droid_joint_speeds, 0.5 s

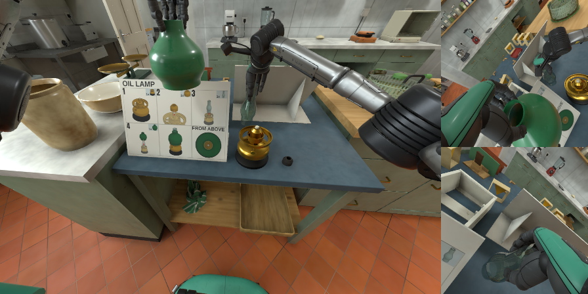R joints 97 13 -73 56 -125 76 -136, 702 -53 207, 1 0 -100, 100 -3 1, 31, tips 16 25 124, 21 69 125, 4 72 125, -12 64 122, -27 66 109. L joints 107 31 -47 74 74 -102 12, 569 159 432, 0 -1 -100, -89 45 0, 47, tips 15 -18 124, 21 -79 125, 5 -81 126, -13 -72 122, -27 -75 109. Torso joints 244. Base. Head 5 37. Camera 141 8 460, 72 7 -69, 9 -100 -1

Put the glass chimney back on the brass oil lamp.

[0.14, 0.37, 0.23, 0.73, 0.21, 0.44, 0.00, 0.83, 0.002, 0.009, -0.005, 0.000, -0.003, 0.000, 0.000, 0.000, 0.000, 0.000, 0.000, 0.000, 0.000, 0.000, 0.000, 0.00, 0.00, 0.00, 0.00, 0.00, 0.00, 0.00, 0.67, 0.000, 0.000, 0.000, 0.000, 0.000, 0.000, 0.000, 0.000, 0.000, 0.000, 0.000, 0.000, 0.000, 0.000, 0.000, 0.000, 0.000, 0.000, 0.000, 0.00, 0.00]
